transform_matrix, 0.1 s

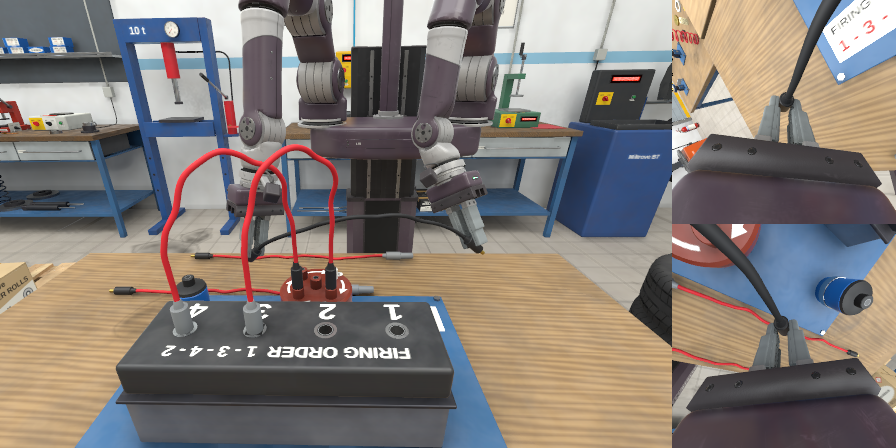R 409 -308 127, 14 -16 -98, 61 -76 21, 16. L 400 115 142, 48 32 -82, -60 -56 -57, 16. Base. Camera 961 -129 425, -91 -3 -41, -3 100 -1
right matrix: 0.777 0.613 0.143 0.409 0.629 -0.762 -0.155 -0.308 0.014 0.210 -0.978 0.127; gripper: 0.016
left matrix: 0.639 -0.602 0.479 0.400 -0.765 -0.559 0.318 0.115 0.076 -0.570 -0.818 0.142; gripper: 0.016
base: 0.000 0.000 0.000

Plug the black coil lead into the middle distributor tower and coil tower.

right matrix: 0.811 0.534 0.240 0.424 0.568 -0.817 -0.099 -0.330 0.144 0.216 -0.966 0.140; gripper: 0.000
left matrix: 0.647 -0.544 0.535 0.409 -0.726 -0.654 0.213 0.064 0.234 -0.526 -0.818 0.153; gripper: 0.000
